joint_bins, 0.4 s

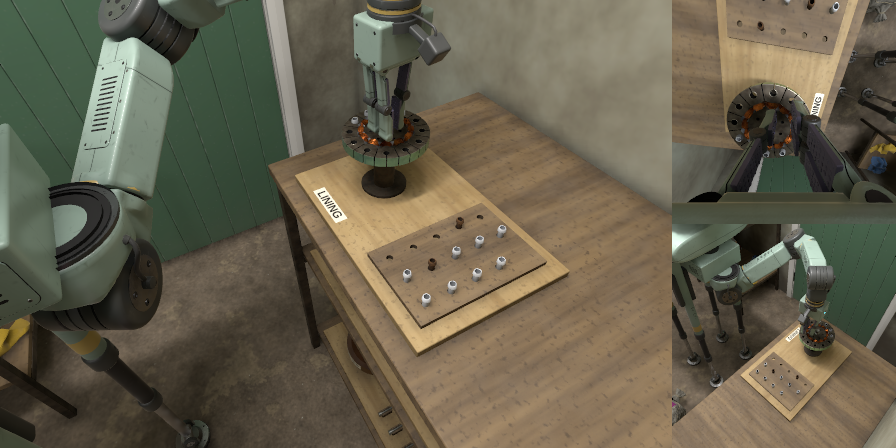R joints -60 119 67 97 57 107 36, 656 16 172, 0 0 -100, -100 -9 0, 18. Torso joints 451. Base. Camera 354 -401 501, 30 62 -73, 87 -49 -6

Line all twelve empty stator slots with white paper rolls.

167 120 138 135 137 119 64 39 129 128 128 128
